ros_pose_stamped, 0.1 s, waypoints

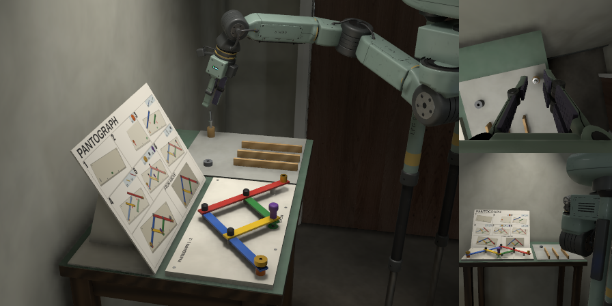R 534 -583 123, 16 -29 -94, -88 -47 0, 29. Base. Camera 1481 759 706, -55 -72 -42, -79 61 0
pose: {position: {x: 0.5335, y: -0.5829, z: 0.1234}, orientation: {x: 0.844, y: -0.508, z: 0.147, w: 0.086}}
gripper: {position: 0.0288}
base: {forward: 0.0000, left: 0.0000, turn_left: 0.000}

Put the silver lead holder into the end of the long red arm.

pose: {position: {x: 0.5335, y: -0.5829, z: 0.1081}, orientation: {x: 0.846, y: -0.505, z: 0.150, w: 0.087}}
